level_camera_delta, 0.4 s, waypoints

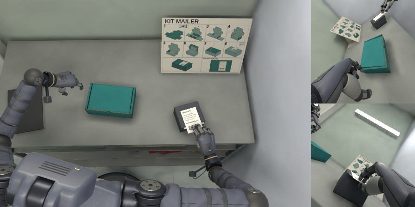R 198 1238 353, -24 57 78, -17 -82 55, 5, tips 15 38 125, 24 58 125, 7 58 125, -10 40 66, -21 39 59. L -369 1184 524, 0 100 0, -92 0 -40, 37, tips 15 -11 124, 15 -82 126, 6 -44 75, -10 -41 66, -21 -39 60. Base. Camera 1314, 1 93 36, 100 -1 0

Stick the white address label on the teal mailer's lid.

R500498501500500500495t501508497i499494498m499494498r500500497l501500497 L500500500500500500501t500501500i500500500m500500500r500500500l500501500 B500500500
